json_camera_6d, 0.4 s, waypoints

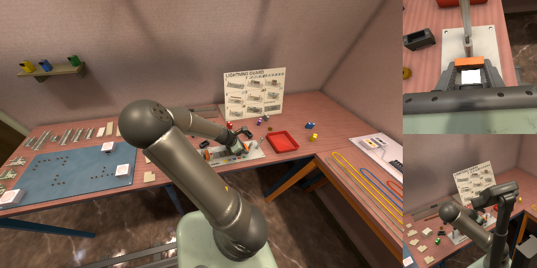R 230 76 724, 70 36 62, 21 73 -65, 47. Base. Head -12 49. Camera 631, 0 -66 -75
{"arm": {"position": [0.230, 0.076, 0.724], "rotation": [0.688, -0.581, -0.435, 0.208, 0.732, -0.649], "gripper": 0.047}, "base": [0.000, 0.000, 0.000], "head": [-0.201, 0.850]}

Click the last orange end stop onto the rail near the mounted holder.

{"arm": {"position": [0.233, 0.082, 0.733], "rotation": [0.692, -0.578, -0.433, 0.207, 0.734, -0.647], "gripper": 0.037}, "base": [0.000, 0.000, 0.000], "head": [-0.200, 0.850]}
